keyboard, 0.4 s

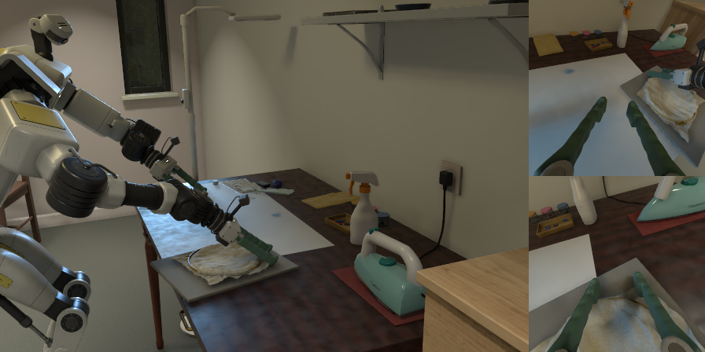R -8 608 1377, 76 64 14, 18 0 -98, 66. L -225 497 1616, 78 60 -17, -21 0 -98, 40. Camera 1379, -1 27 96, 100 3 0

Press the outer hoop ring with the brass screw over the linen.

R> a22 r50 s11 e2 x33 L> d16 f12 s16 q2 j1 x21
